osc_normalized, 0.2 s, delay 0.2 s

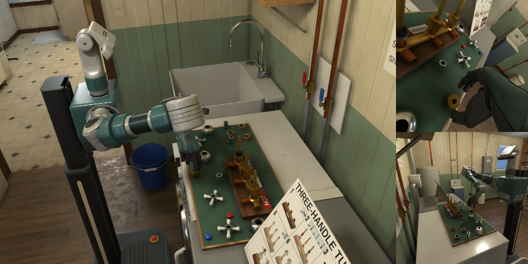R 366 -128 74, -1 0 -100, 19 -98 0, 47, tips 15 15 124, 24 78 125, 7 77 125, -10 40 66, -21 40 59. Base. Camera 296 -1163 903, 8 83 -55, 99 -13 -6

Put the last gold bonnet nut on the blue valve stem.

[-0.011, -0.010, -0.098, 0.001, 0.000, -0.009, 0.04, -0.005, 0.007, 0.000, 0.000, 0.000, 0.000, 0.000, 0.000, 0.000, 0.000, 0.000, 0.000, 0.000, 0.000, 0.000, 0.000, 0.000, 0.000]
